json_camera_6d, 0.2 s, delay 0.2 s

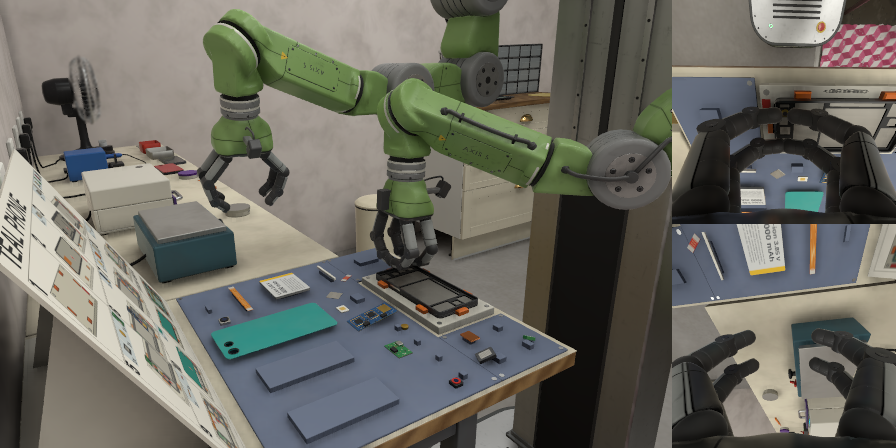R -154 -39 840, -5 87 50, -91 17 -38, 58, tips 18 -37 138, 18 37 138, -18 37 138, -18 -38 138. L 108 70 825, -1 95 30, 48 26 -84, 4, tips 18 10 131, 18 -10 131, -18 -6 129, -18 6 129. Base. Camera 359, -4 -95 -32
{"right": {"position": [-0.154, -0.039, 0.840], "rotation": [0.408, 0.471, -0.782, -0.912, 0.165, -0.376], "gripper": 0.058, "thumb": [0.018, -0.037, 0.138], "index": [0.018, 0.037, 0.138], "middle": [-0.018, 0.037, 0.138], "ring": [-0.018, -0.038, 0.138]}, "left": {"position": [0.108, 0.070, 0.825], "rotation": [0.877, -0.138, 0.460, 0.480, 0.263, -0.837], "gripper": 0.004, "thumb": [0.018, 0.010, 0.131], "index": [0.018, -0.010, 0.131], "middle": [-0.018, -0.006, 0.129], "ring": [-0.018, 0.006, 0.129]}, "base": [0.000, 0.000, 0.000]}

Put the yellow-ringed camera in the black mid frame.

{"right": {"position": [-0.154, -0.039, 0.841], "rotation": [0.408, 0.471, -0.782, -0.912, 0.165, -0.376], "gripper": 0.059, "thumb": [0.018, -0.038, 0.139], "index": [0.018, 0.037, 0.138], "middle": [-0.018, 0.037, 0.138], "ring": [-0.018, -0.038, 0.138]}, "left": {"position": [0.108, 0.074, 0.827], "rotation": [0.873, -0.141, 0.467, 0.488, 0.260, -0.833], "gripper": 0.000, "thumb": [0.018, 0.003, 0.126], "index": [0.018, 0.002, 0.124], "middle": [-0.018, 0.002, 0.125], "ring": [-0.018, -0.001, 0.125]}, "base": [0.000, 0.000, 0.000]}
